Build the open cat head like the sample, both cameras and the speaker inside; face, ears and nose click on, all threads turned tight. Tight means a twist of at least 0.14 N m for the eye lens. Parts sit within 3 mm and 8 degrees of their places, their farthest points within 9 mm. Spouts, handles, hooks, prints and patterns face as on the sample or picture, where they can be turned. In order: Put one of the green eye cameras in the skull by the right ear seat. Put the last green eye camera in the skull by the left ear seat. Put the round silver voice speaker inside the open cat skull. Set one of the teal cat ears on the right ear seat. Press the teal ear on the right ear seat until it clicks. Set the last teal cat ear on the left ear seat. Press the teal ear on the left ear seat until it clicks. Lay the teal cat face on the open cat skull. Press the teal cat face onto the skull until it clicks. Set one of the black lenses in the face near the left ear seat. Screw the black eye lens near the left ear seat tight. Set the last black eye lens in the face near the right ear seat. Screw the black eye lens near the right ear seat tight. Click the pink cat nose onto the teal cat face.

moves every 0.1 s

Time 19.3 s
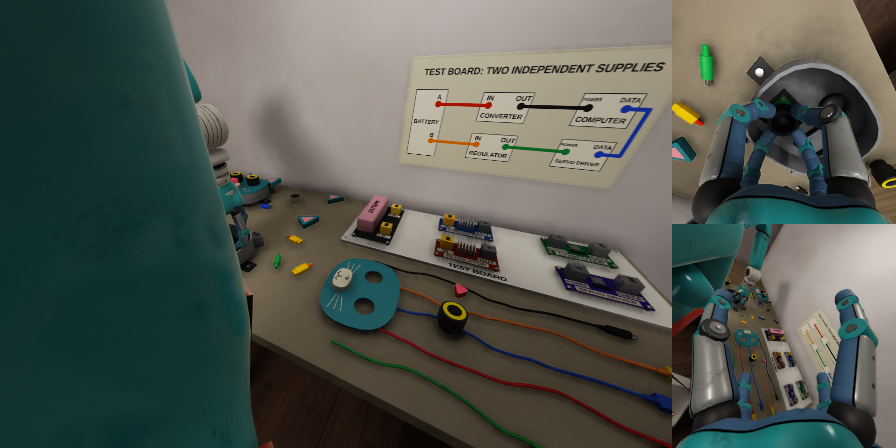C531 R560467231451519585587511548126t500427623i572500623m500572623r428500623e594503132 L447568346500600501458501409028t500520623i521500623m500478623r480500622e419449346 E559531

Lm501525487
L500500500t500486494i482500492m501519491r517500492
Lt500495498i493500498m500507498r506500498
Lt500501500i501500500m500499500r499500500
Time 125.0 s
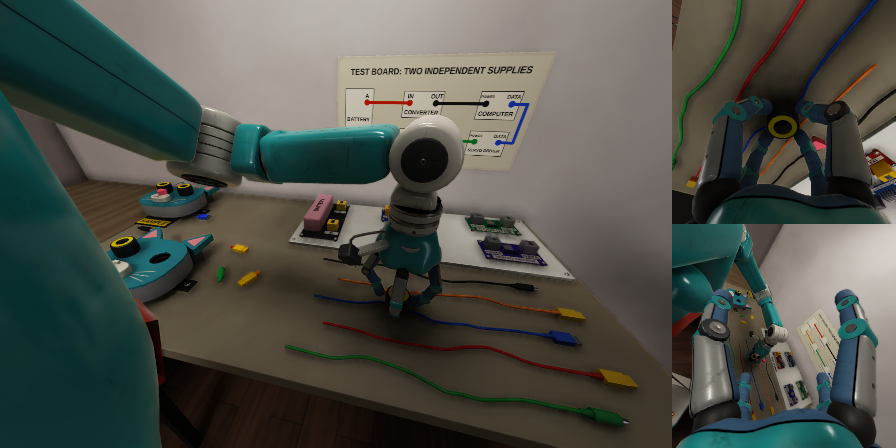C531 R558466245433519572574511566126t500427623i572500623m500572623r428500623e613503156 L524569312499600502406499535037t500525623i526500623m500475624r475500623e455521333 E546531

Lt500495500i495500500m500506500r506500500
Lt500495500i495500500m500506500r506500500
Lt500499500i498500499m500503499r502500499
Lt500494497i491500496m500510495r509500496
Lt500489495i483500492m500518491r517500492
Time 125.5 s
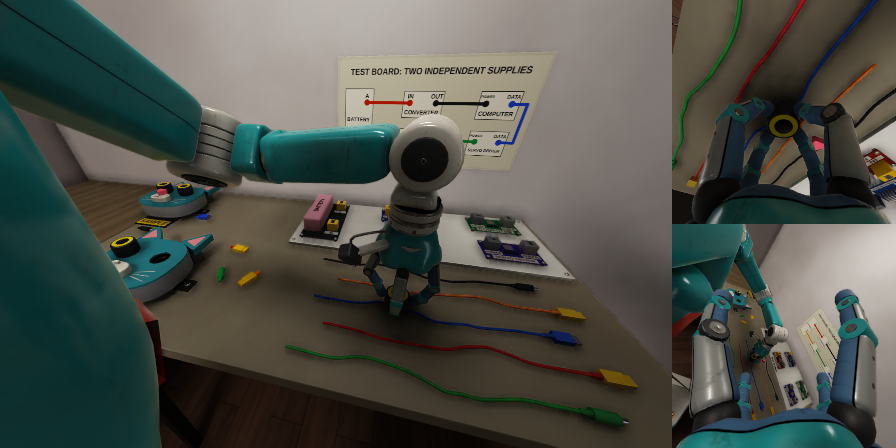C531 R558466245433519572574511566126t500427623i572500623m500572623r428500623e613503156 L524569312499600502406499535032t500523623i523500623m500477624r478500624e456521333 E546531

Lt500486493i479500490m500521489r521500490
Lr520500490
Lm500520490
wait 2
L499491499
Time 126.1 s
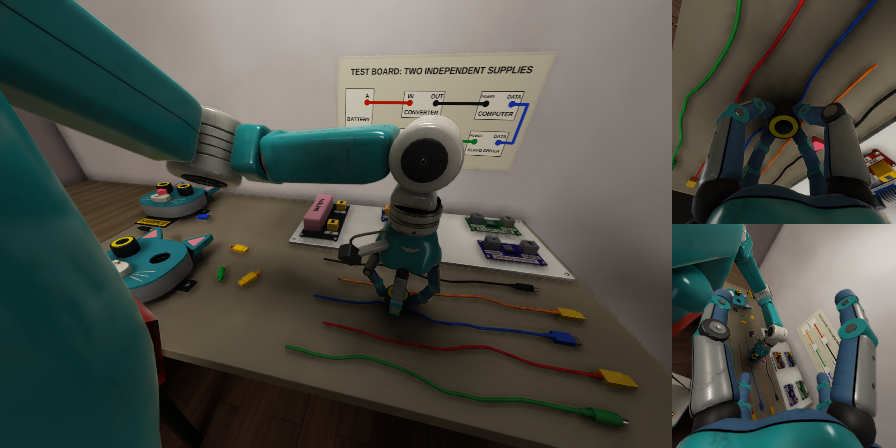C531 R558466245433519572574511566126t500427623i572500623m500572623r428500623e613503156 L524569312499600502406499535030t500522623i522500623m500478623r479500623e455521333 E546531

L498482500501499499500
L496471504503495496500
L491464509504490492500
L482461517505480488500
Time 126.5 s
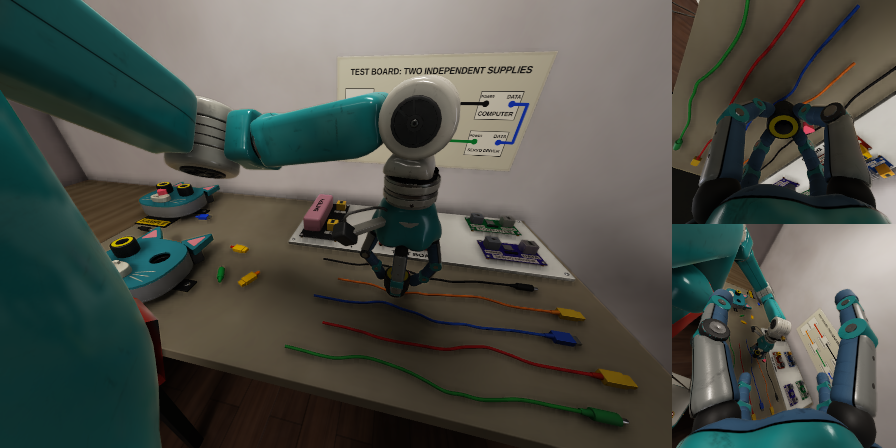C531 R558466245433519572574511566126t500427623i572500623m500572623r428500623e613503156 L522559314505600506404504528030t500522623i522500623m500478623r479500623e452518336 E546531

L474464523506471486500
L468474526504466486500
L465485526502463488500
L463493525498461492500
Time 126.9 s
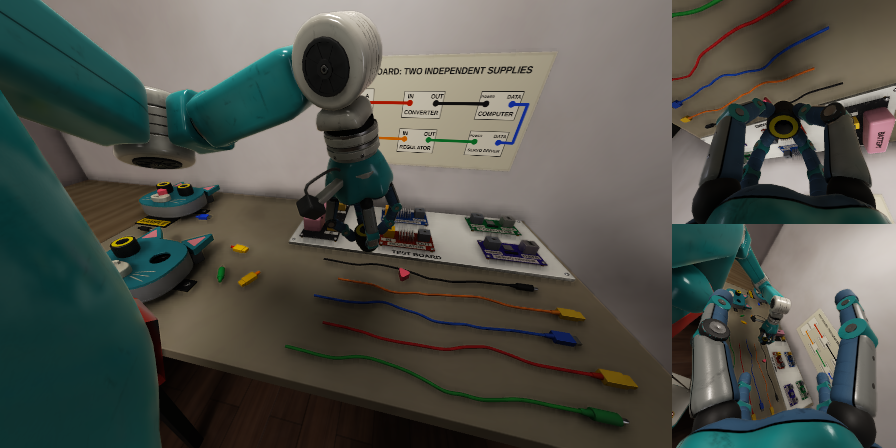C531 R558466245433519572574511566126t500427623i572500623m500572623r428500623e613503156 L510548325520596519405523481030t500522623i522500623m500478623r479500623e433515337 E546531

L461497522495461496500
L459499519493462499500e462495491
L458500517491462500500e463485494
L457500514491461501500e463484493
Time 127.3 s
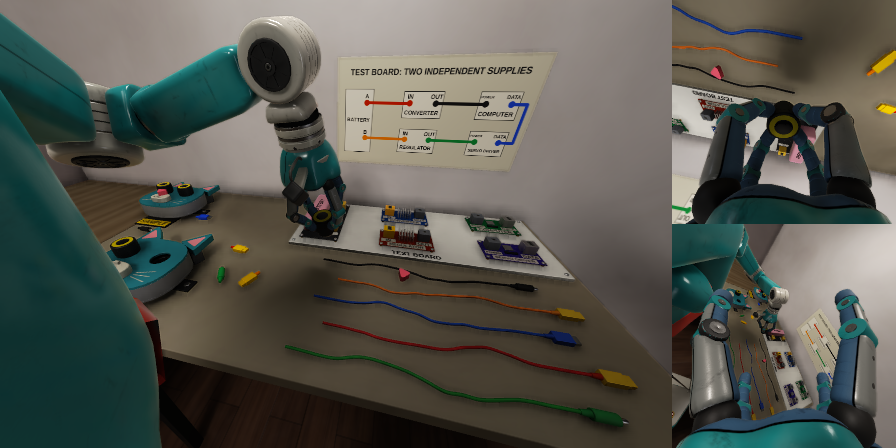C531 R558466245433519572574511566126t500427623i572500623m500572623r428500623e613503156 L492547334513597519432523431030t500522623i522500623m500478623r479500623e416513333 E546531

L456499511491461501500e463486489
L453499509491461502500e460477489
L451499506491461502500e459475486
L450499503491461502500
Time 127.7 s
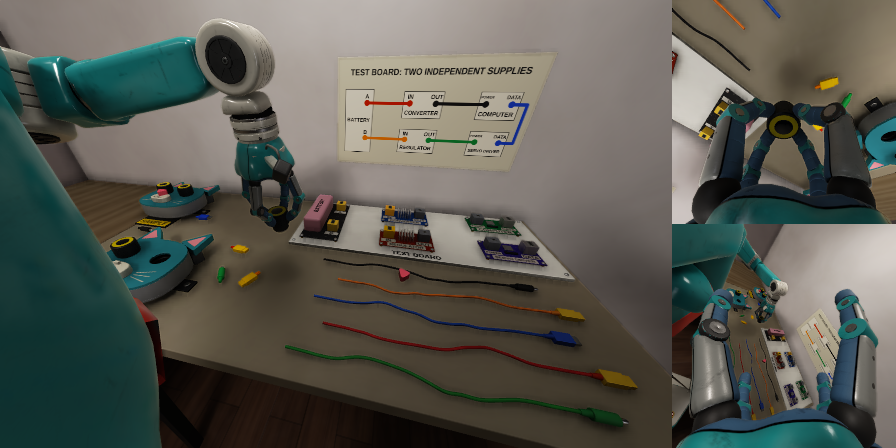C531 R558466245433519572574511566126t500427623i572500623m500572623r428500623e613503156 L472548337503599510482511402030t500522623i522500623m500478623r479500623e399504328 E546531

L448500500492461502500
L445499498494460501500
L444499495497460501500e457494454
L442499491499461501500e461502445
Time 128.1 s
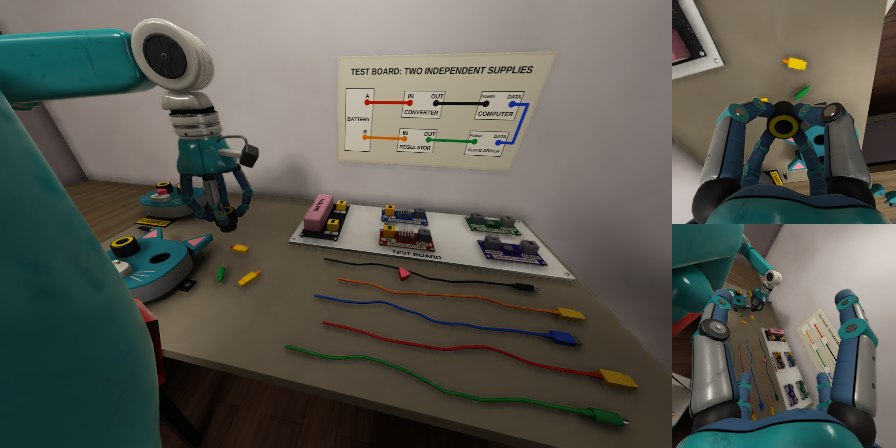C531 R558466245433519572574511566126t500427623i572500623m500572623r428500623e613503156 L449548336499600501539501408030t500522623i522500623m500478623r479500623e381498313 E546531

L441499489500461501500
L444499488501464501500
L451500488501470501500
L466505490500479501500
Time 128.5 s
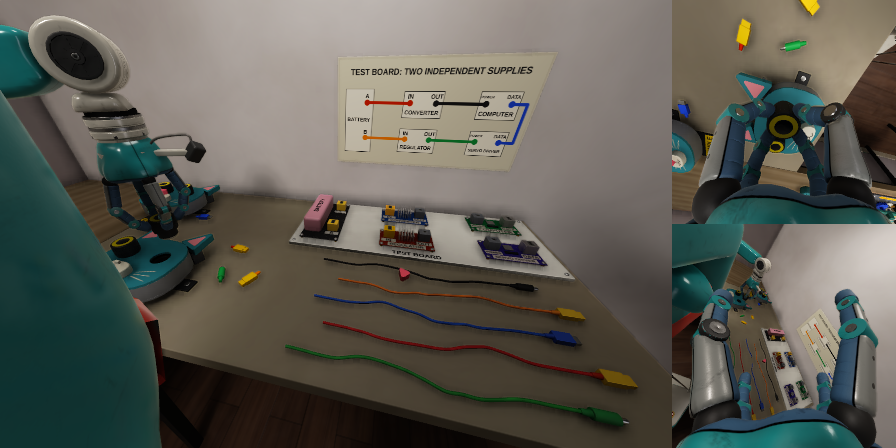C531 R558466245433519572574511566126t500427623i572500623m500572623r428500623e614503156 L426548331499600501580502440030t500522623i522500623m500478623r479500623e368500287 E546531

L482509494500488501500
L493513498
L498514500
L500512500
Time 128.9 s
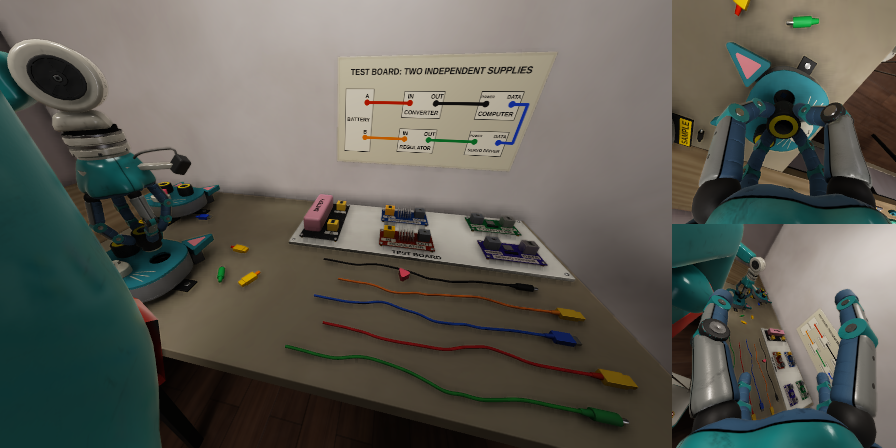C531 R558466245433519572574511566126t500427623i572500623m500572623r428500623e613503156 L421554330498600501586502449030t500522623i522500623m500478623r479500623e367502281 E546531

L500508499
hold
L500500500
hold
hold
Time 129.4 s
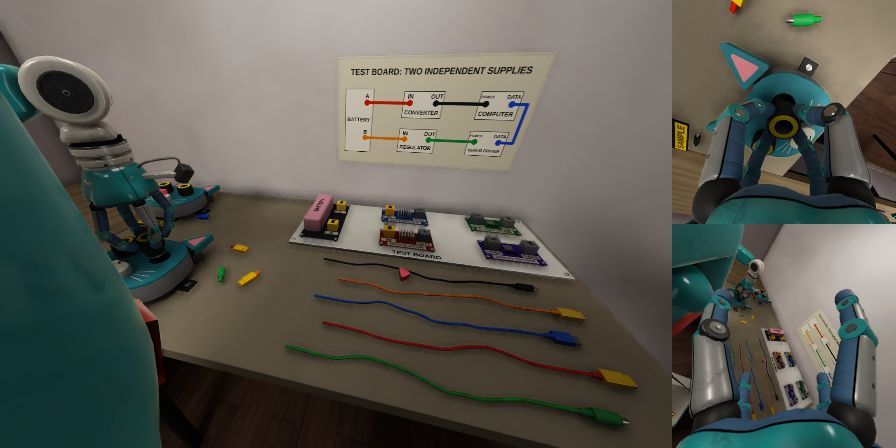C531 R558466245433519572574511566126t500427623i572500623m500572623r428500623e614503156 L421556330498600501586502449030t500522623i522500623m500478623r479500623e368503281 E546531

L501500500
L501503500500500499500
L501505501
L501506500
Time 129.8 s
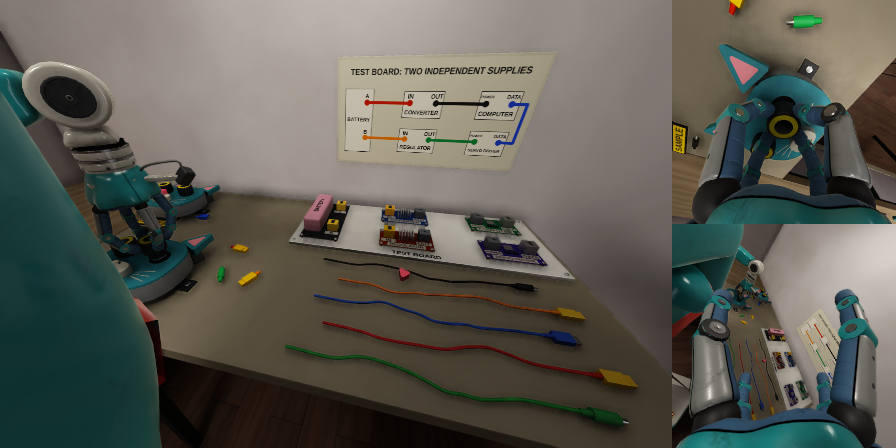C531 R558466245433519572574511566126t500427623i572500623m500572623r428500623e613503156 L421558330499600501586501449030t500522623i522500623m500478623r479500623e368504281 E546531

L501506500
L500506500
L500504500
L500502499500502500500
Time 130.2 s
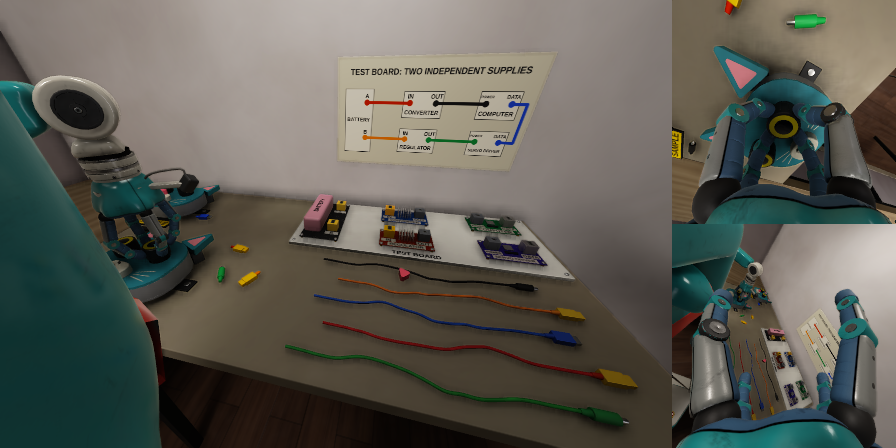C531 R558466245433519572574511566126t500427623i572500623m500572623r428500623e614503156 L422561330499600501586501449030t500522623i522500623m500478623r479500623e368505280 E546531

L500501499500512500500
L499500500500524500500
L500499500500538500500
L500499500500548500500i481501491m501520491r519501490
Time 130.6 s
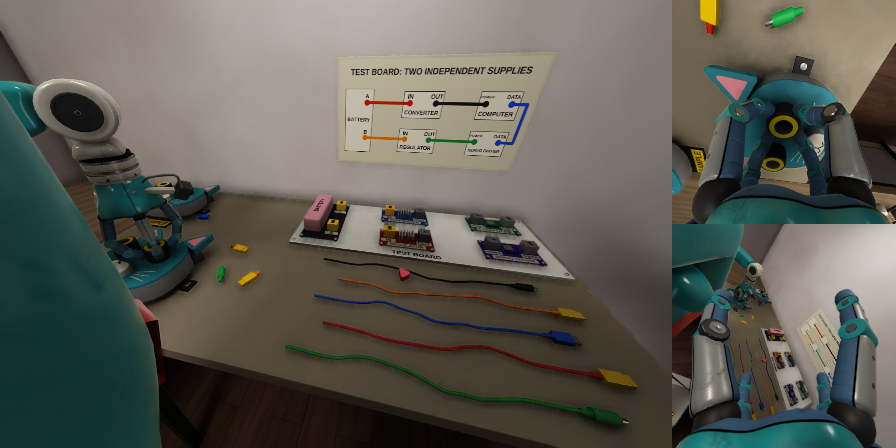C531 R558466245433519572574511566126t500427623i572500623m500572623r428500623e614503156 L422561330499600501564501423030t500522623i522500623m500478623r479500623e367501282 E546531

L500499500500553500500
L500499500500554500500
L500499500500553500500
L500499500500553499500e499489505
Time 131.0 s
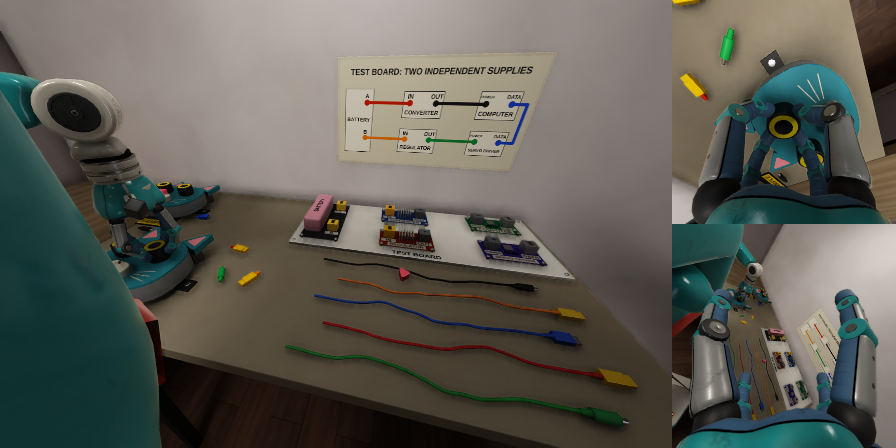C531 R558466245433519572574511566126t500427623i572500623m500572623r428500623e614503156 L422561330499600501490501400030t500522622i522500623m500478623r479500623e365491287 E546531

L500499500500553499500e500495502
L500499499500554500500e500498501
L500499499500554500500e500501500
L500499500500554500500e500500501
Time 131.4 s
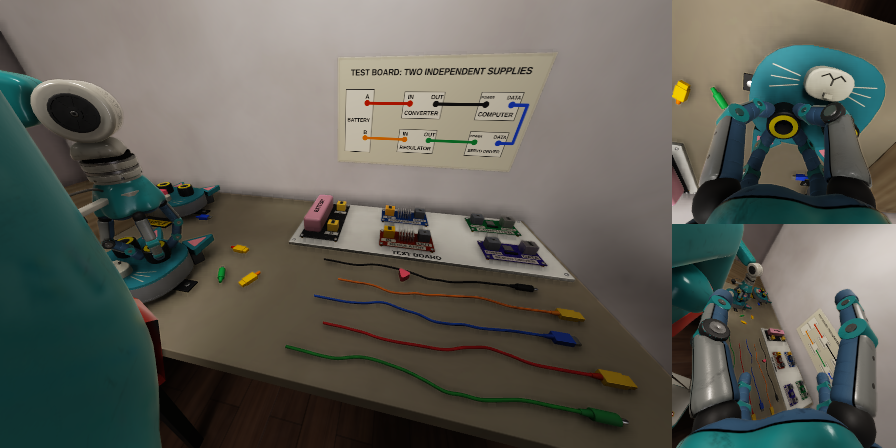C531 R558466245433519572574511566126t500427623i572500623m500572623r428500623e613503156 L422561330500600500422500437030t500522622i522500623m500478623r479500623e365489287 E546531

L500499500500554500500e500503499
L500499500500554500500e500501500
L500499500500554500500e500500501
L500499499501553500500e500496502
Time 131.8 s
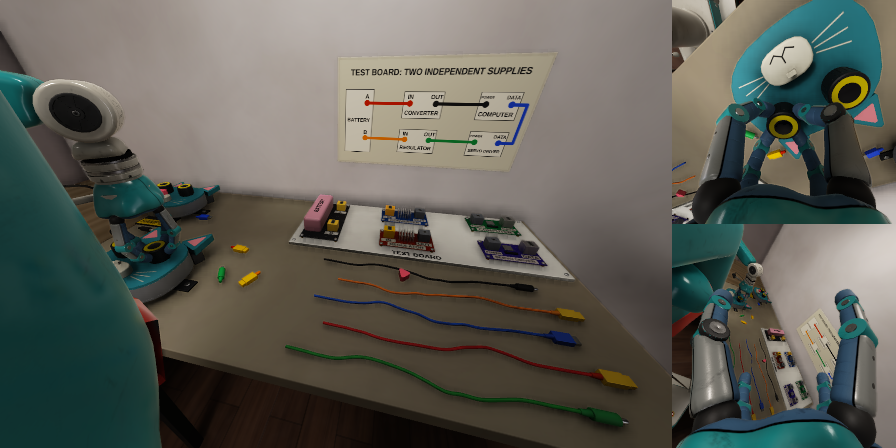C531 R558466245433519572574511566126t500427623i572500623m500572623r428500623e613503156 L422561330499600500401499511030t500522622i522500623m500478623r479500623e365490288 E546531

L500499499500554500500e500499501
L500499499500554500500e500502499
L500499500500554499500e500498501
L499499500500554499500e500501499
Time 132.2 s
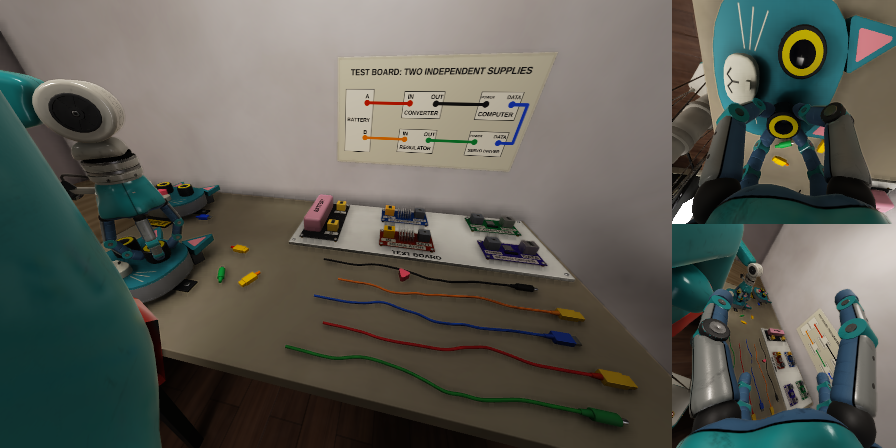C531 R558466245433519572574511566126t500427623i572500623m500572623r428500623e613503156 L422561330499600500438500579030t500522622i522500623m500478623r479500623e365489288 E546531

L499499500500554500500e500497502
L500499499500554500500e500501500
L500499499500554500500
L500499500500552500500e500487508
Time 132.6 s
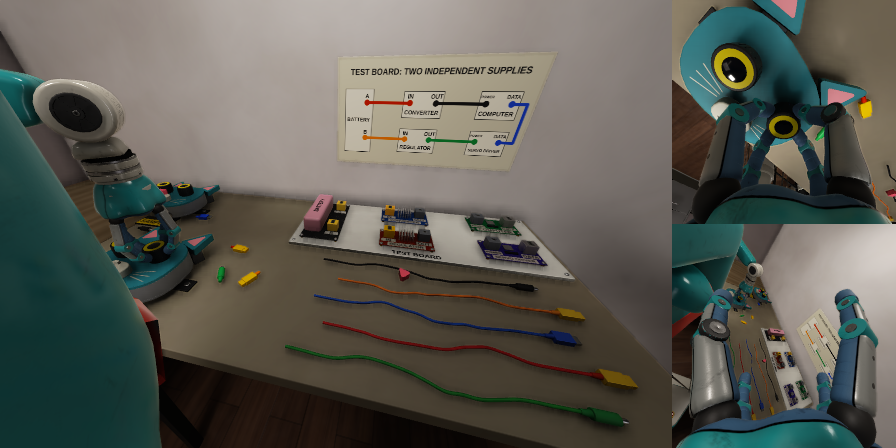C531 R558466245433519572574511566126t500427623i572500623m500572623r428500623e613503156 L422561330499600500514500599030t500522622i522500623m500478623r479500623e365488289 E546531

L499499500500544500500
L499499500500533499500
L500499500500518499500
hold
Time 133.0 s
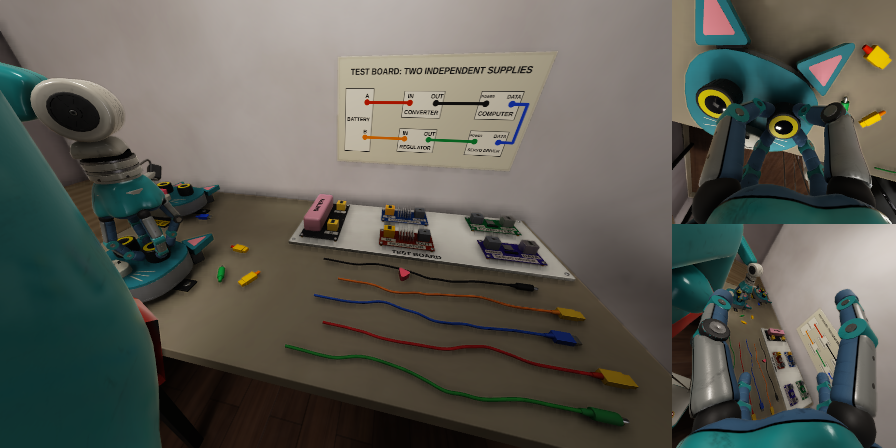C531 R558466245433519572574511566126t500427623i572500623m500572623r428500623e614503156 L422561330499600500559501581030t500522622i522500623m500478623r479500623e365482292 E546531

Li480501491m501520491r519501491
hold
Lt500490496i485501494m501515494r515501494
L499499500500498500500t500497498i495500498m500505498r505500498
L499499500500496500500t500501500i501500500m500499500r499500500
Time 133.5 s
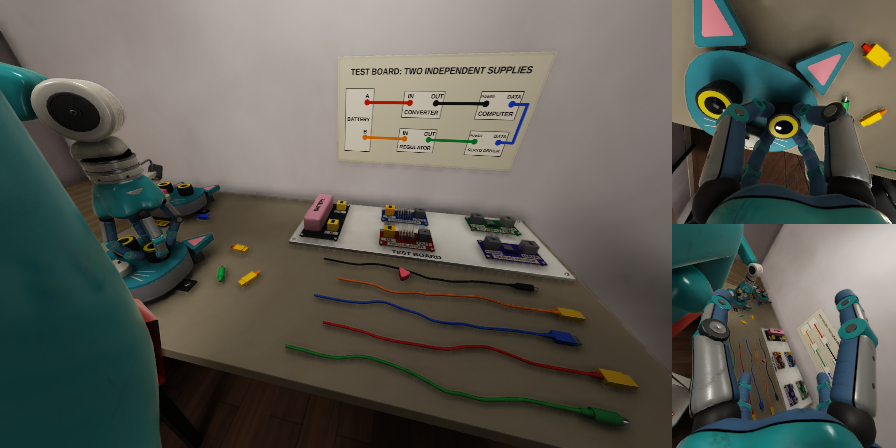C531 R558466245433519572574511566126t500427623i572500623m500572623r428500623e614503156 L422561330499600500559501581031t500522623i523500623m500478623r478500623e365482292 E546531

L500499500500494500500t500502500i502500500m500498500r498500500
L500499500500492500500t500503500i503500500m500497500r497500500
L500499500500484500500
L500499500500473500500i502500500
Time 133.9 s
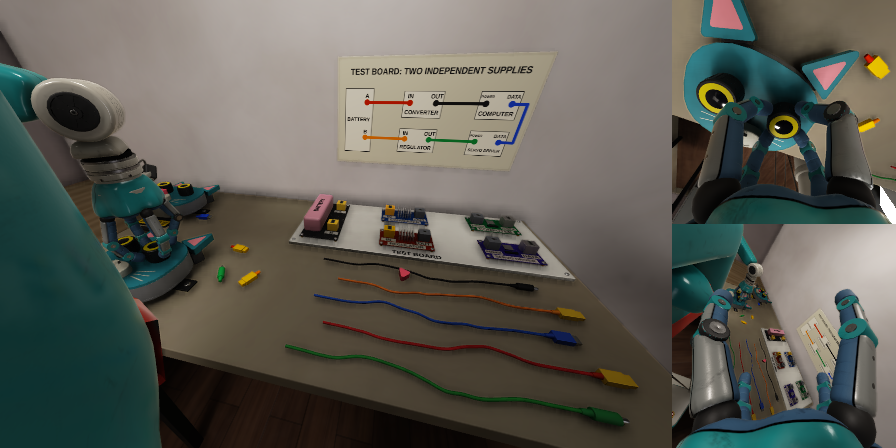C531 R558466245433519572574511566126t500427623i572500623m500572623r428500623e614503156 L422561330499600500550501587036t500525623i525500623m500475623r476500623e365484291 E546531

L500499499500460500500m500498500r498500500
L500499499500450500500t500501501i501500500r498500500e501523488
L500499500500446500500
L500499500500445500500
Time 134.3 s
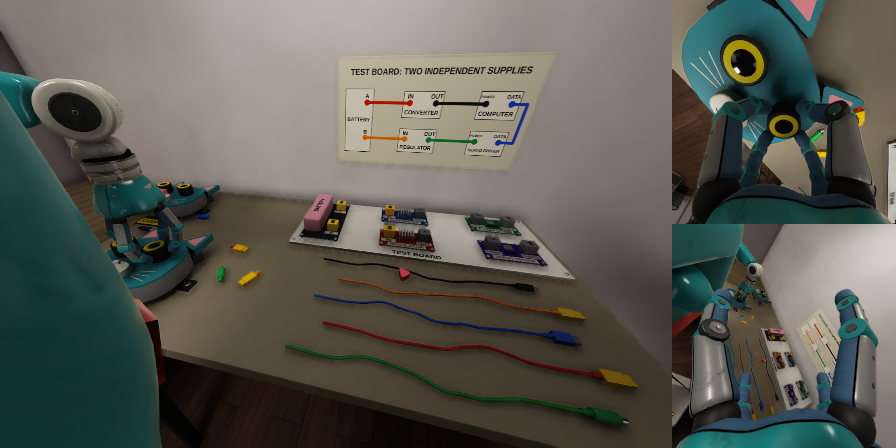C531 R558466245433519572574511566126t500427623i572500623m500572623r428500623e614503156 L422561330500600500479500598040t500527623i527500623m500473623r473500623e366492286 E546531

L500499499499444501500e504526488
L500499499499445501500
L500499500500445500500
L499499500500444500500e509528487
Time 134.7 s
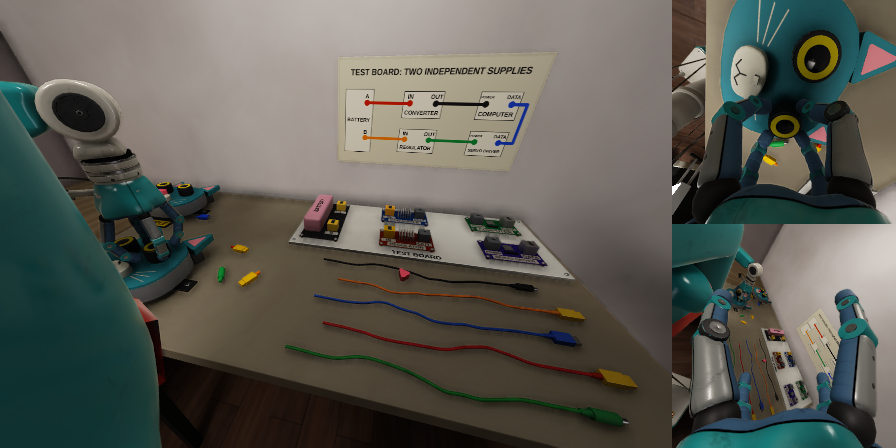C531 R558466245433519572574511566126t500427623i572500623m500572623r428500623e613503156 L422561330500600500414500552040t500527624i527500623m500473624r473500623e368503281 E546531

L499499500500444500500
L500500500500445500500
L500499500500445501500e509519493
L500499500499445500500e506510497
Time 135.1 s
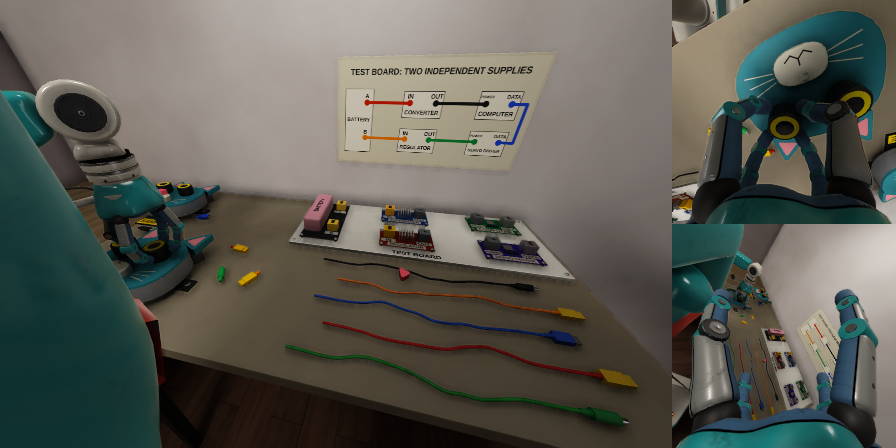C531 R558466245433519572574511566126t500427623i572500623m500572623r428500623e614503156 L422561330500600500402500482040t500527624i527500623m500473624r473500623e372514277 E546531

L500499500500444500500e502504498
L500499500500444500500e501503499
L500499499500444500500e500499501
L500499500500445500500e499498501
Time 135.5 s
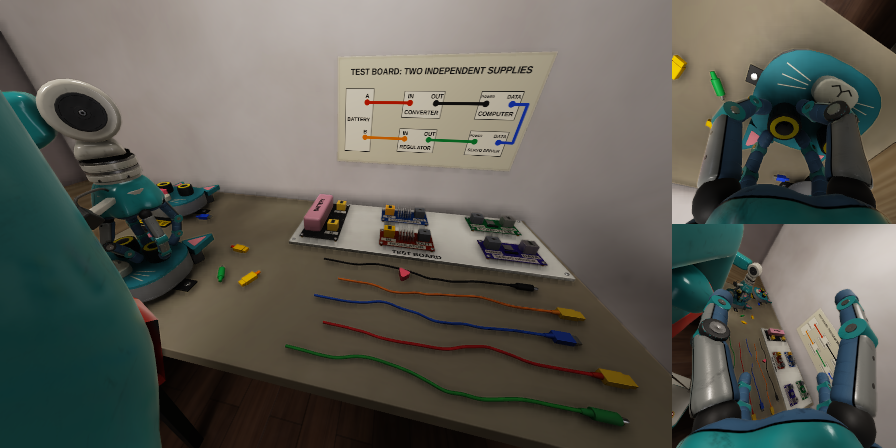C531 R558466245433519572574511566126t500427623i572500623m500572623r428500623e614503156 L422561330500600501456501410040t500527624i527500623m500473624r473500623e373515276 E546531

L500499500500444500500e500500500
L500499500499444500500e500500501
L500499500499444500500e499498501
L499499500500445500500e500500499
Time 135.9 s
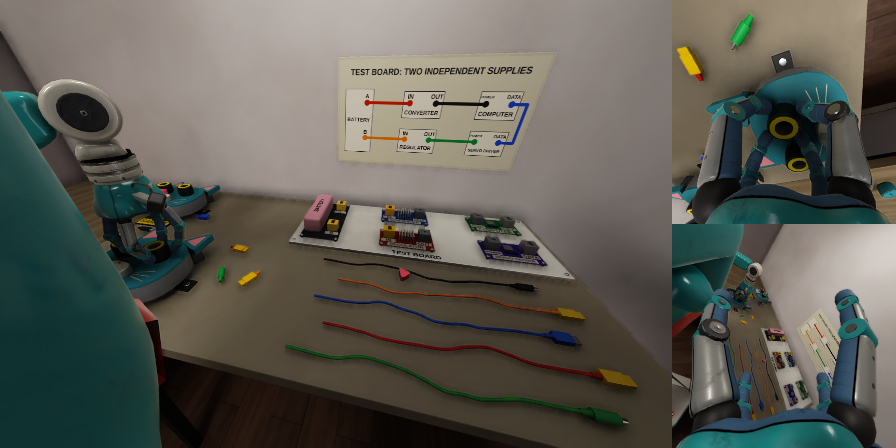C531 R558466245433519572574511566126t500427623i572500623m500572623r428500623e613503156 L422561330499600500536501407040t500527624i527500623m500473624r473500623e373515277 E546531

L499499499500445500500e501502498
L500499499500444500500e500500500
L500499500500444500500e499499501
L500499500500446500500t500495500i496500500m500505500r504500500e502504499
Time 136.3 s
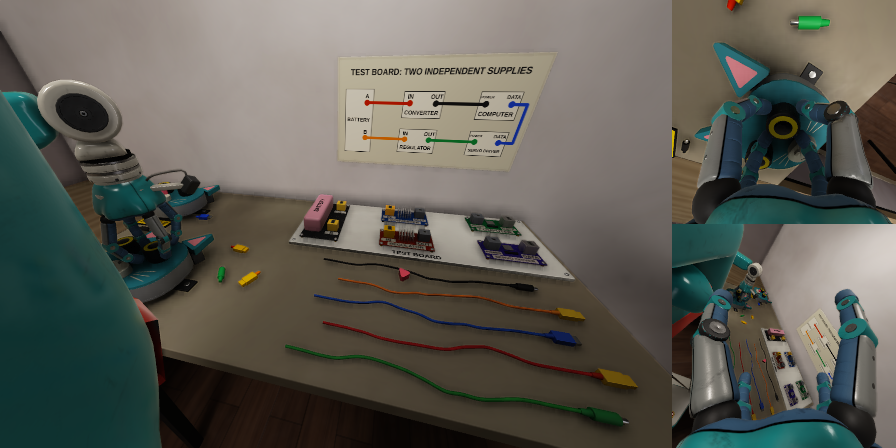C531 R558466245433519572574511566126t500427623i572500623m500572623r428500623e614503156 L422561330499600501593501462040t500527624i527500623m500473624r473500623e373515276 E546531

L500499500500454500500t500494500i495500500m500506500r505500500
L500499500500468500500t500494500i495500500m500506500r505500500
L500499500500493500500t500498500i495500500m500501500r505500500
L500499500500518500500t500496498i496500499m500505498r504500499
